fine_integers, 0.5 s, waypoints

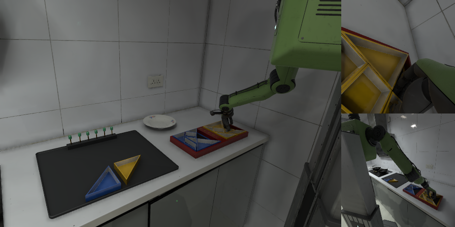R 229 -566 31, -36 -4 -93, 26 -96 -6, 14, tips 14 32 125, 23 61 125, 7 61 126, -10 41 64. Base. Camera 170 611 550, 32 -88 -36, -93 -36 6
22867,-56599,3052,-30482,-4154,5777,1374,1448,3241,12467,2299,6138,12510,665,6092,12572,-976,4102,6448,0,0,0

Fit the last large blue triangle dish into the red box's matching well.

23116,-56393,6006,-30862,-4171,5844,1371,1445,3254,12466,2419,6237,12583,664,6168,12570,-977,4029,6582,-2,0,-4
